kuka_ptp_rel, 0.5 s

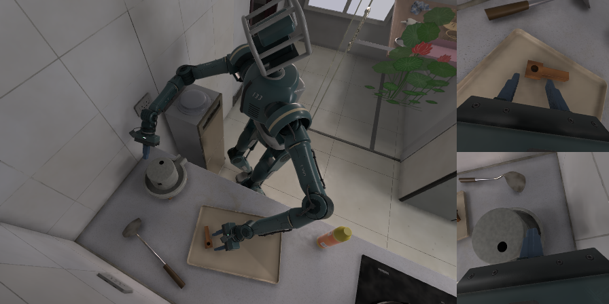R joints 77 20 -84 63 -95 46 -9, 662 -27 182, 42 49 -77, 75 -66 -1, 0. L joints 59 80 -103 94 -161 5 66, 466 454 36, 69 -14 -71, -19 -98 1, 54. Torso joints 439. Base. Camera 468 629 1101, -19 -49 -85, -93 36 0

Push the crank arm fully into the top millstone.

R: PTP_REL {A1 -0.01, A2 -0.04, A3 0.01, A4 -0.08, A5 0.03, A6 0.01, A7 -0.05}
L: PTP_REL {A1 -3.62, A2 -3.28, A3 3.28, A4 -3.86, A5 -1.38, A6 -0.57, A7 1.27}
